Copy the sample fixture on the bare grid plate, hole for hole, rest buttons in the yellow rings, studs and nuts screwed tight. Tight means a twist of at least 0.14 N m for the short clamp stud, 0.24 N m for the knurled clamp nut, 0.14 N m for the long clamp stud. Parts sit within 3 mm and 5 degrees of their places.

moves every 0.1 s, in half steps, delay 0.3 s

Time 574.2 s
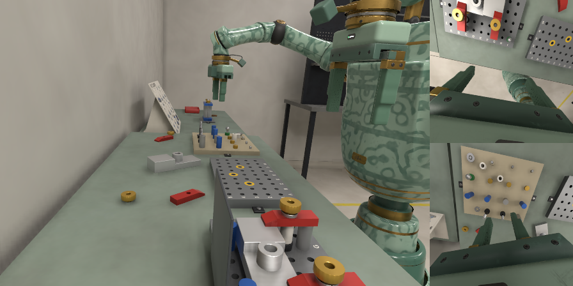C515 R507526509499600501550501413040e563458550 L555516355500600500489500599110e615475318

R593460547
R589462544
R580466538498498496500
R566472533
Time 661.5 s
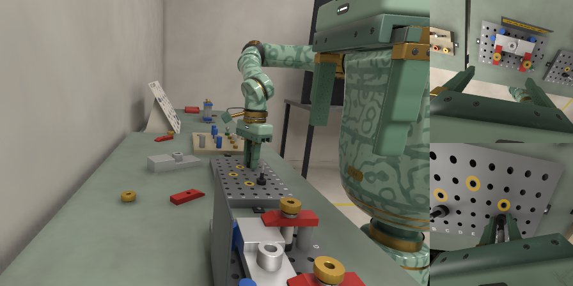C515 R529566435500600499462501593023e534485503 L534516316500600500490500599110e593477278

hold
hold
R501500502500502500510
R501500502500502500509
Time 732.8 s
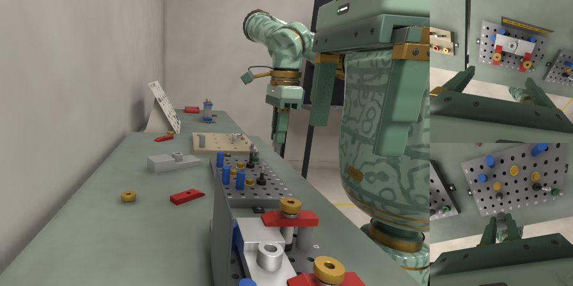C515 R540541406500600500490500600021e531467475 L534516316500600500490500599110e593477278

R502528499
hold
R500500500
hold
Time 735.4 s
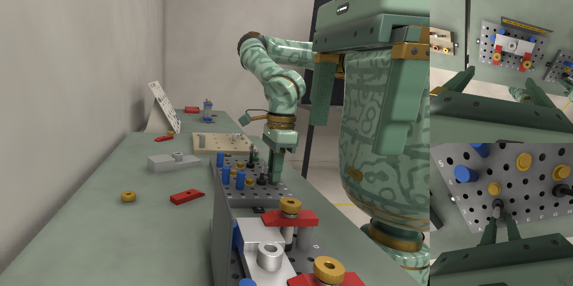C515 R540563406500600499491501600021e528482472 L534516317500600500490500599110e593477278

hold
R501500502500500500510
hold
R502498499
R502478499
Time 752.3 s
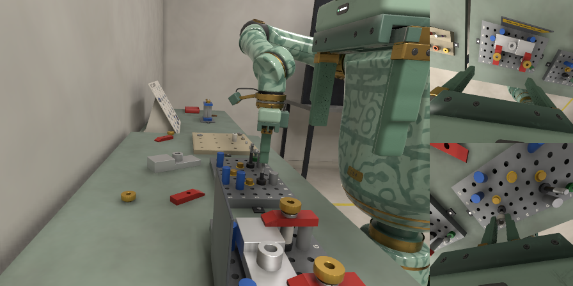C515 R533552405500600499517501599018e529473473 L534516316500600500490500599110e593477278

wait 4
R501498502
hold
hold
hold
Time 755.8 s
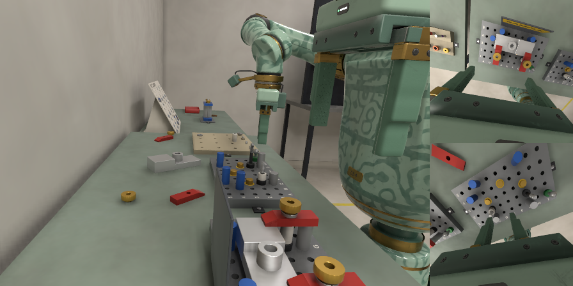C515 R532541417500600499514501599036e532467484 L534516316500600500490500599110e593477278

R491514630502492499500
R491514635502492499500
R492516632503492501500
R490516633503492501500
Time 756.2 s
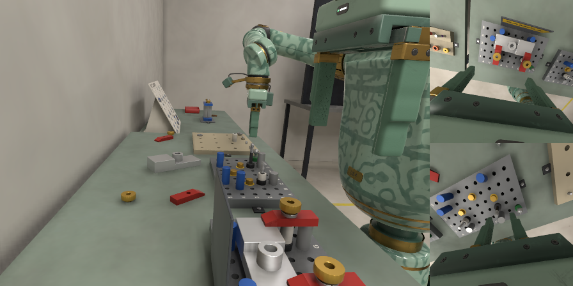C515 R529544442500600498508502600036e539470508 L534516316500600500490500599110e593477278

R492516632502490499500
R492516632502490499500
R492516632502492499500
R491514630503492501500
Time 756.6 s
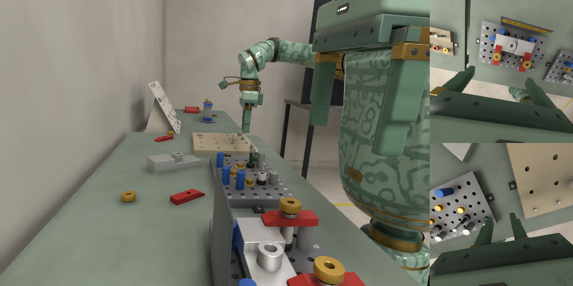C515 R527547469499600498502502600036e556477531 L534516317500600500490500599110e593477278

R491514626503492501500
R491518617502492499500
R493522603502494499500
R495528578503496501500
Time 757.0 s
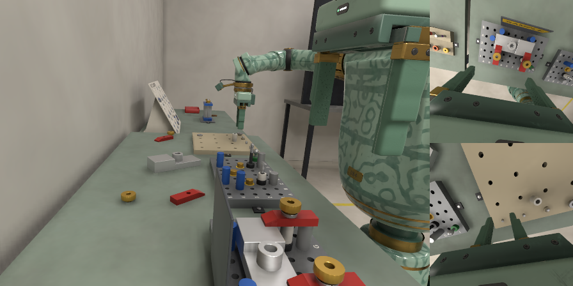C515 R525550496499600498495502600036e576485544 L534516317500600500490500599110e593477278

R498534547503496501500
R499528522
R500516509
hold
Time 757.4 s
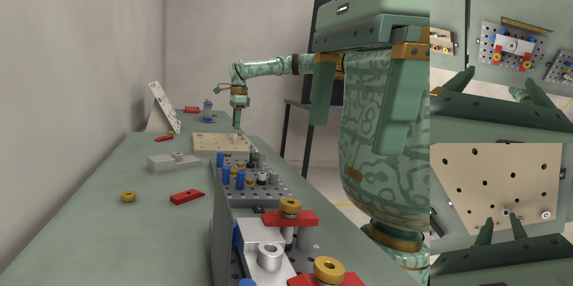C515 R523555515499600498491502600036e587489548 L534516317500600500490500599110e593477278

hold
hold
R503516501
R503534501
R502536499
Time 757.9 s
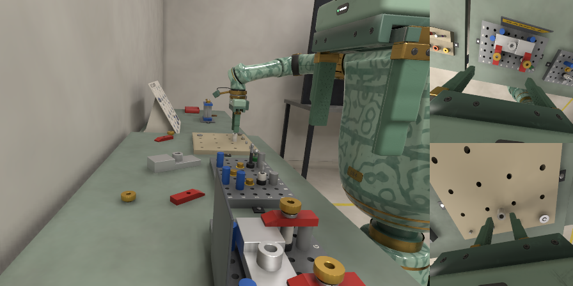C515 R523558516499600499491501600036e587489548 L534516317500600500490500599110e593477278

R500524500
R500512500
hold
hold
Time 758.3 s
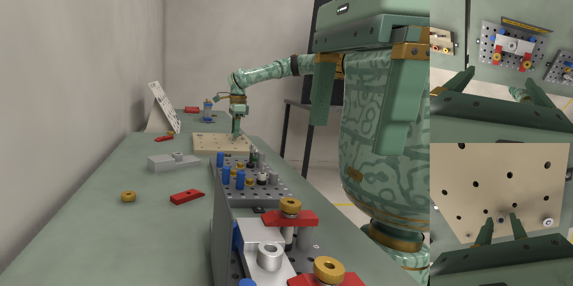C515 R523563516499600499491501600036e586490547 L534516317500600500490500599110e593477278

R502498499500500500464
hold
hold
hold
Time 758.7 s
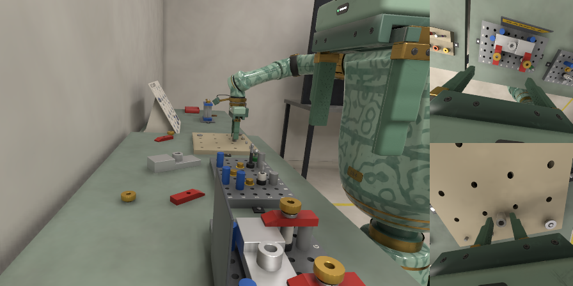C515 R523565516499600499491501600036e586490547 L534516317500600500490500599110e593477278

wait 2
R501474497
R502448490
R503440465
R506450438
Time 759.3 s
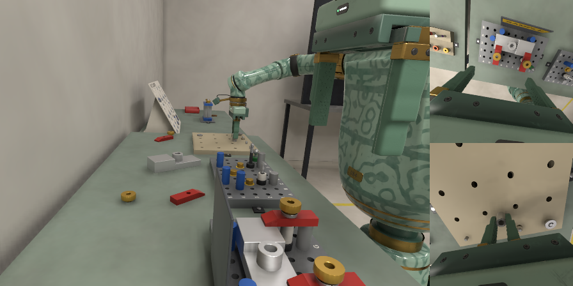C515 R523564516499600499491501600018e586490547 L534516317500600500490500599110e593477278

R506464413
R507472397e443478483
R509476387e429474472
R510474380e421468464
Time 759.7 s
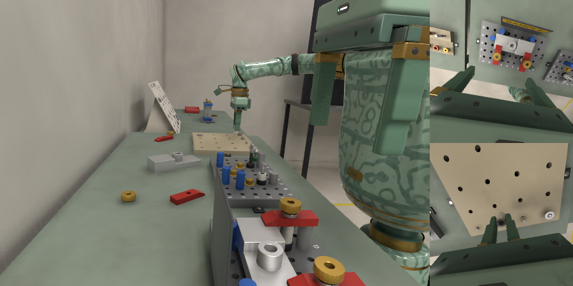C515 R524554510499600499491501600018e585488547 L534516317500600500490500599110e593477278

R509476379e413466452
R508474377
R509474379
R509474379
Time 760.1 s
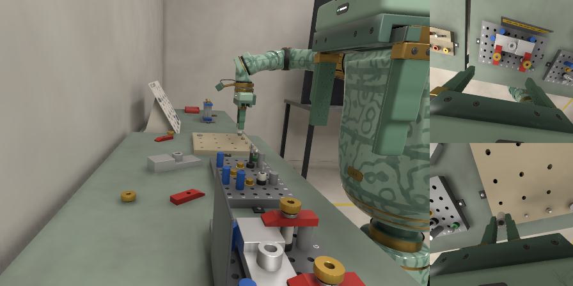C515 R526549487499600500491500600018e571483542 L534516317500600500490500599110e593477278

R510476380
R510478385
R507484397
R506494413
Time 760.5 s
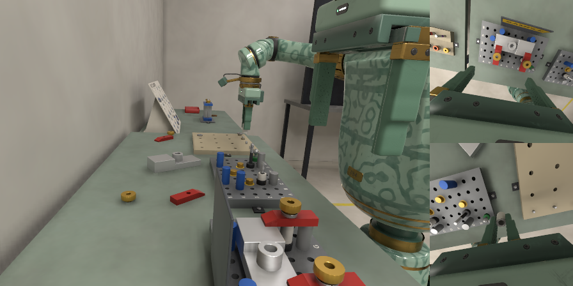C515 R528543461500600500491500600018e552475527 L534516317500600500490500599110e593477278

R505512440
R503524468
R500518487
hold
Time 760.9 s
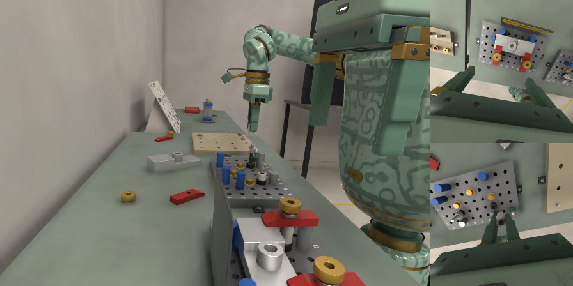C515 R529540440500600500491500600018e540469509 L534516316500600500490500599110e593477278

hold
hold
R501500502
R501502502
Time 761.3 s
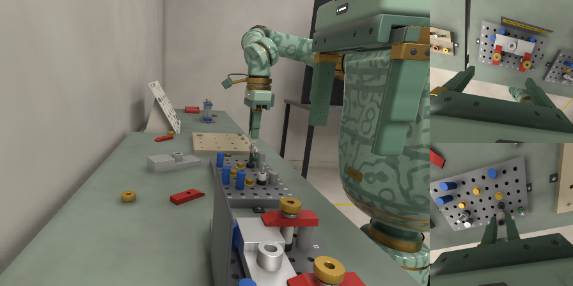C515 R530544435500600499491501600018e537471505 L534516317500600500490500599110e593477278

R501506502
R501508502
R500510500
R502510499
R502508499
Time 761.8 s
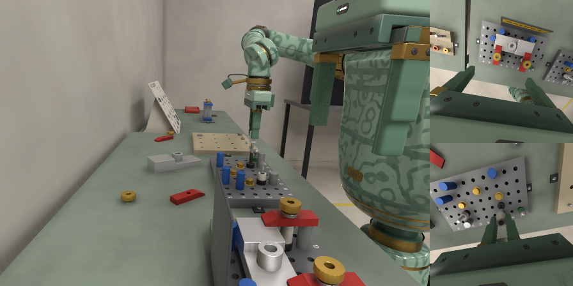C515 R530544435500600499491501600018e537472505 L534516317500600500490500599110e593477278

hold
hold
hold
R500522500
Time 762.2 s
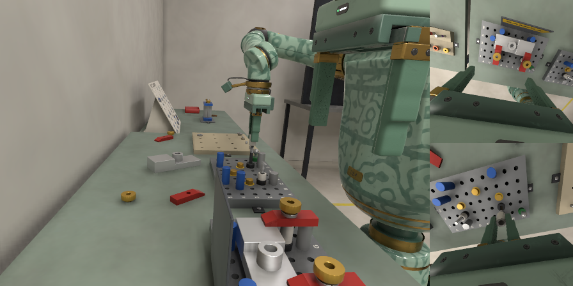C515 R530546435500600499491501600018e537473505 L534516317500600500490500599110e593477278

R502542499
R503552501
R501550502
R503542501
